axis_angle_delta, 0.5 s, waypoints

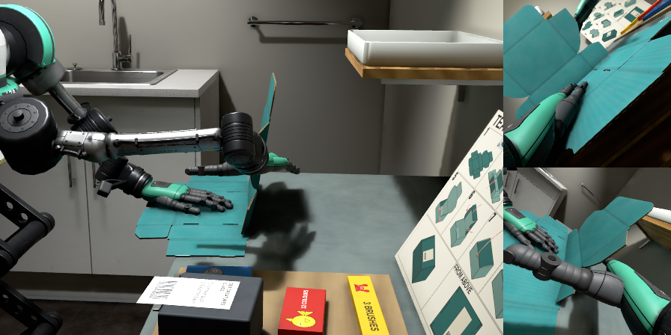R 667 -168 871, 8 27 -96, 24 93 28, 96, tips 122 1 32, 26 143 97, 5 153 102, -18 145 97, -40 121 88. L 507 -3 745, 43 -5 -90, -89 13 -43, 30, tips 57 -104 74, 27 -144 96, 5 -154 101, -18 -145 97, -40 -122 86. Base. Camera 731 -1291 1245, -7 96 -26, 100 7 1

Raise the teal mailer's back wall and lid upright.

right position: -1.3 -0.6 1.0; rotation: -0.31 0.07 0.95 8.0; thumb: 0.0 0.0 0.0; index: 0.1 0.0 0.0; middle: 0.0 0.0 0.0; ring: 0.0 0.0 0.1; little: 0.0 0.2 -0.3
left position: -0.4 0.1 -1.3; rotation: 0.34 0.94 -0.08 2.9; gripper: 1.5; thumb: -0.1 0.1 0.2; index: 0.1 0.8 0.9; middle: 0.2 0.8 0.8; ring: 0.2 0.6 0.7; little: 0.0 0.1 0.1
base: 0.0 0.0 0.0
